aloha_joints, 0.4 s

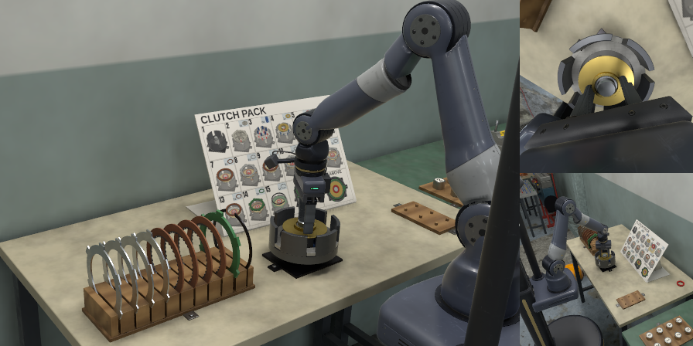R joints -18 31 99 0 50 -45, 440 127 93, 0 0 -100, 90 -45 0, 49. Torso joints 494. Base. Camera -586 985 749, 76 -53 -38, -56 -83 5
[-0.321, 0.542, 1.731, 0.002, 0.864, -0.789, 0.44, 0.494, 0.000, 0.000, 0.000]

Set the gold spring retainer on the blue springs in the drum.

[-0.322, 0.545, 1.731, 0.001, 0.861, -0.788, 0.55, 0.494, 0.000, 0.000, 0.000]
